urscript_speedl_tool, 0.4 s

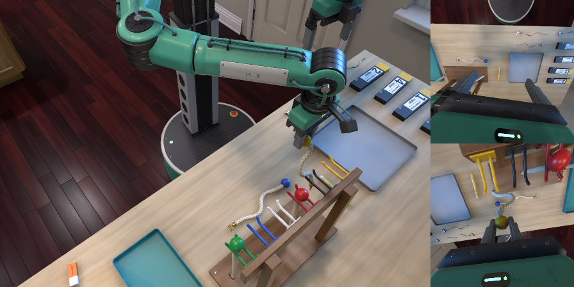R 207 629 490, 0 100 1, -77 0 -64, 28. L 262 489 674, 0 100 0, 86 0 51, 110. Camera 1764, 0 80 61, 100 1 0

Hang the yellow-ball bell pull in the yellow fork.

speedl(in_tool([0.036, -0.019, -0.007, 0.00, 0.00, 0.00]), a=5) # right
rq_move(213) # right
speedl(in_tool([0.001, 0.001, 0.000, 0.00, 0.00, 0.00]), a=5) # left
rq_move(0) # left
